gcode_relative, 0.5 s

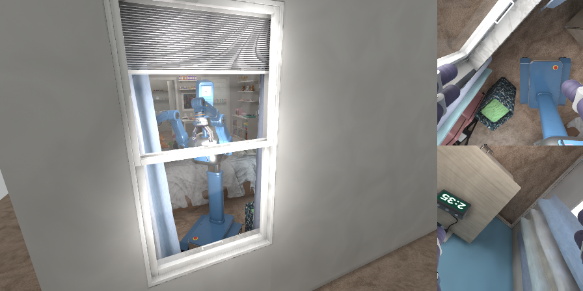R 547 -225 1242, 0 0 -100, 0 100 0, 126, tips 0 -75 146, 12 74 147, -12 74 147. L 565 232 1389, 5 10 -99, -8 -99 -11, 103, tips 0 61 146, 12 -59 147, -12 -59 147. Camera 1686 832 1700, -88 -39 -27, -39 92 -3

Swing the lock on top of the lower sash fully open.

T1 G91 G1 X0.4 Y0.0 Z0.0
T2 G91 G1 X36.1 Y16.0 Z13.6 A14.5 B-5.3 C-12.4 S69.6
T2 M100 (thumb) 0.0 -10.9 0.8
T2 M100 (index) 0.0 16.6 0.6
T2 M100 (middle) 0.0 16.6 0.6
